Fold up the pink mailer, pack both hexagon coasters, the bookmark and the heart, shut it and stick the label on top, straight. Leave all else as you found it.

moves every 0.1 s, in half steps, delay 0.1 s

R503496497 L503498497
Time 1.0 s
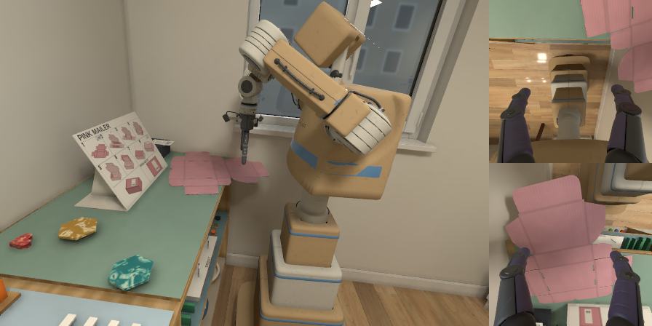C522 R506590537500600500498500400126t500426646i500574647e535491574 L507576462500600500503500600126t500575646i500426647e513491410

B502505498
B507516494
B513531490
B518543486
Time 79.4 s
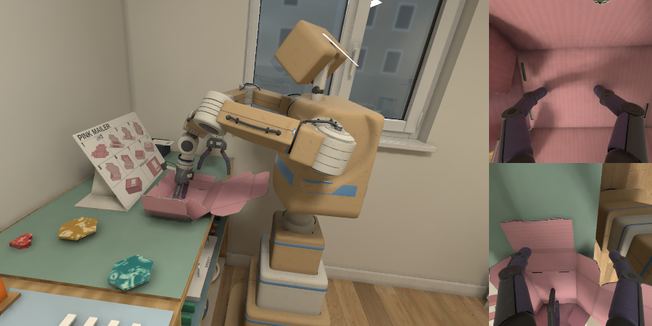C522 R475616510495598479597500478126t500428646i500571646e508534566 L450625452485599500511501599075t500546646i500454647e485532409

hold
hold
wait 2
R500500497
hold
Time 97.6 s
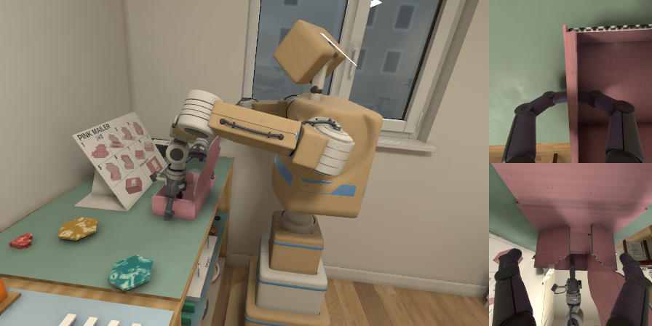C522 R454616493491565424599500489126t500418642i500583641e510552568 L450626431491600500512501599004t500513629i500492630e481530389

R494460497508500500500t500509502i500487503
R499458493507500499500t500507501i500501500
R499454487506500497500
R500456473504500499500t500503500
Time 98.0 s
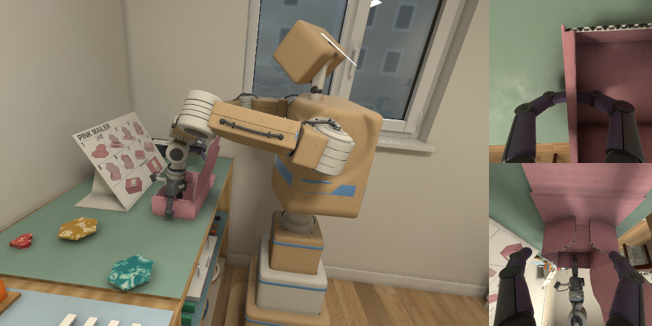C522 R452609493491569428599500488125t500430646i500571646e508546567 L450626431491600501511500599004t500513629i500492630e481530389

R501468442t500509500i500502499
R503482411499500501500t500510500
R503490394496500501500t500509500
R504492388493500501500
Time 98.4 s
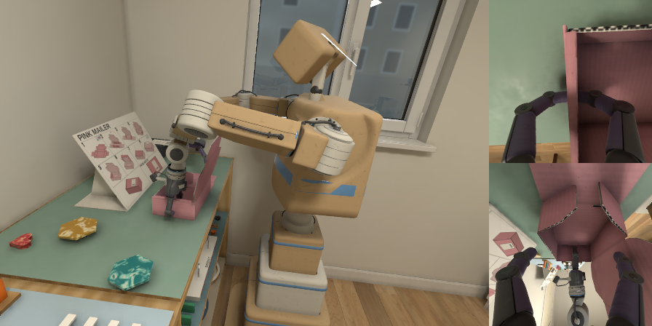C522 R452603482492570429599500488122t500439646i500578644e504544563 L450626431491600500512501599004t500513629i500493630e481530389

R502494390493500501500t500504500 Lt500484490i500527475
R502498393486500502500i500501500e473524444
R499506392467500506500t500502500e484554455
R496518395447500507500t500502500
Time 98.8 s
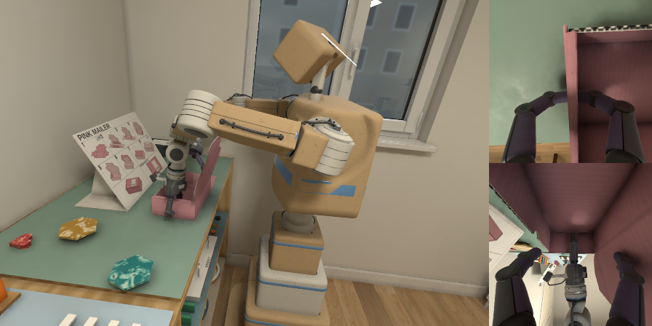C522 R452603463492567426599499489117t500444646i500578644e498548551 L450626431491600501512501599004t500513629i500493630e481529389

R495524396436500510500t500502500
R494522405439502510500t500499500i500499500
R499516439459504508500t500499501i500486505
Rt500512501i500466507
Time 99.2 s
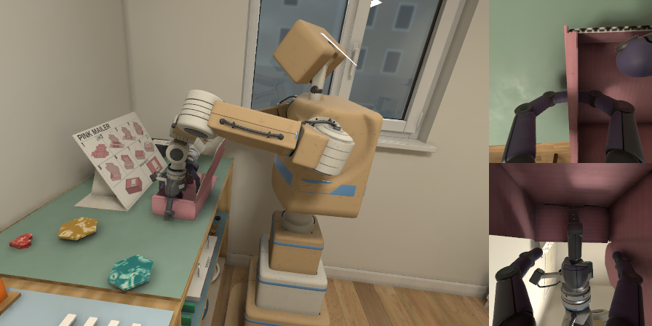C522 R451605441491537407599499490113t500447646i500577645e499567542 L450626431491600501512500599004t500513629i500493630e481529389

R501500499494502503500t500529498i500445504
Rt500531496i500446498
Rt500484499i500518495
R503496500t500482501i500525495
